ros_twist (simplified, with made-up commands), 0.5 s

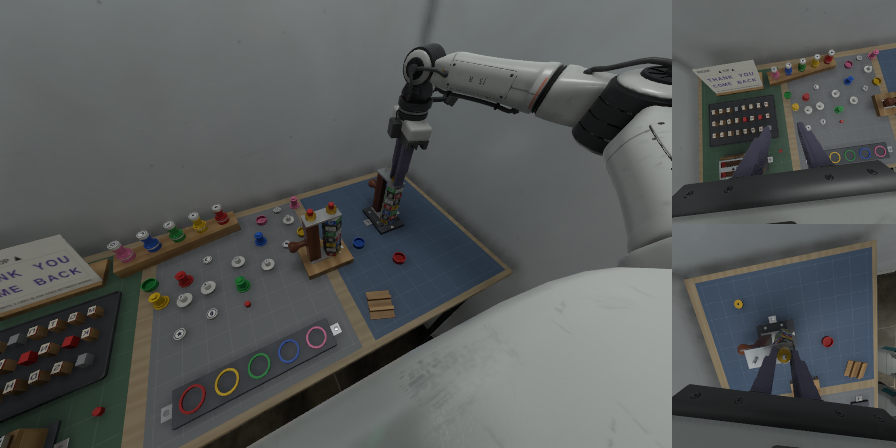R 530 -400 985, 0 0 -100, -95 32 1, 24. L 429 320 1135, 38 0 -93, 0 -100 0, 49. Base. Head -25 48. Camera 141 -33 1357, 61 -28 -74, -42 -91 0

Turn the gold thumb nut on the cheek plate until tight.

right_twist: {linear: {x: 0.000, y: 0.000, z: 0.000}, angular: {x: 0.00, y: 0.00, z: -1.14}}
right_gripper: {position: 0.000}
left_twist: {linear: {x: 0.000, y: 0.000, z: 0.000}, angular: {x: 0.00, y: 0.00, z: 0.00}}
left_gripper: {position: 0.049}
cmd_vel: {linear: {x: 0.000, y: 0.000}, angular: {z: 0.000}}
head: {pan: 0.00, tilt: 0.00}
